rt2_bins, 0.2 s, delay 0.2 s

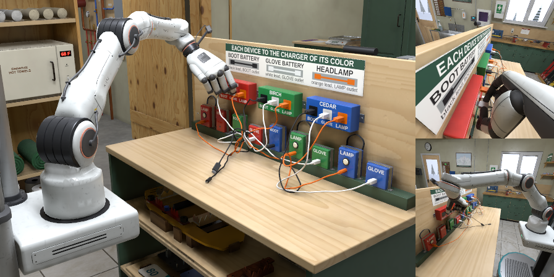R 747 254 196, 45 -3 -89, -11 -99 -2, 2, tips 25 50 153, 27 83 157, 9 64 89, -14 61 79, -31 59 72. Base. Camera -312 -1111 570, 55 78 -30, 81 -58 -2

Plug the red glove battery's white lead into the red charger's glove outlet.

0 130 128 128 129 128 125 255 128 128 128 128 128 128 128 128 128 128 128 128 128 128 128 128 128 128
